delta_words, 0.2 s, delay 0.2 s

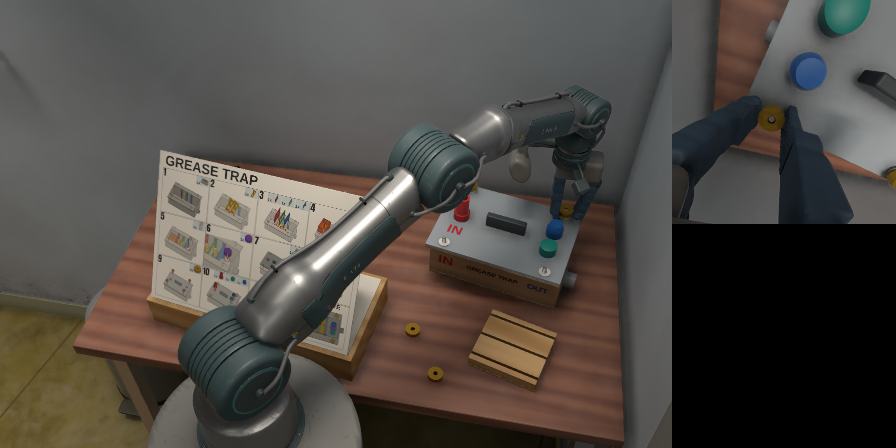R 393 1061 1042, 0 100 0, -97 0 24, 27. Base. Camera 1197, -4 72 69, 100 6 0

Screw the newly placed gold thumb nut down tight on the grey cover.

R away 2 cw 9 close 26 B500500500
